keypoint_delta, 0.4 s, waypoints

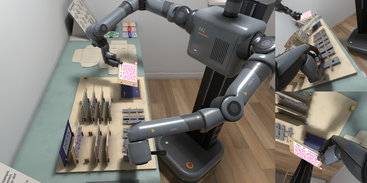R -80 625 979, 91 36 -20, -33 93 15, 0, tips 17 41 123, 24 56 124, 6 55 124, -14 43 56. L 15 771 478, 0 100 1, 25 1 -97, 13, tips 17 -26 107, 26 -66 109, 6 -44 75, -13 -40 67. Base. Camera 814, 2 65 76, 100 -3 0

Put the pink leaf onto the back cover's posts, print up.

R503591535509444497519446499t504525488i499487494m500488493r500500500 L500500500499500505502500496i500500500m500501499r500500500 B500500500
